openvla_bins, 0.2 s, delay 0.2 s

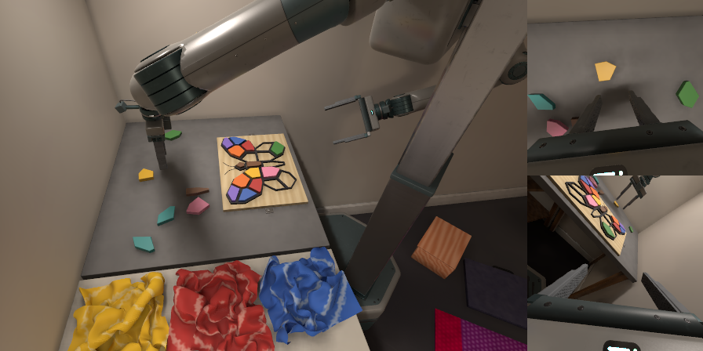R 268 -198 1140, -93 24 27, -23 -97 5, 128. L -338 -56 970, -8 73 68, -27 -67 69, 64. Base. Camera 691, 5 -72 -69

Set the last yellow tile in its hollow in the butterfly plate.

128 128 128 128 128 128 255 117 136 130 127 126 126 127 128 128 128
